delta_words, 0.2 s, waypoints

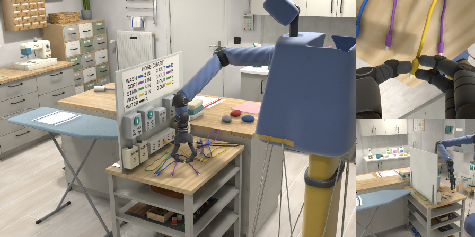R 15 1047 2324, 4 99 -14, 99 -2 13, 7, tips 0 -18 159, 15 14 160, -15 9 161. Base. Camera 1134, -1 32 95, 100 2 0

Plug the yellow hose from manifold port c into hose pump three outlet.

R left 5 down 67 near 11 cw 1 tipleft 1 close 7t500510495i500494497m500491495 B500500500
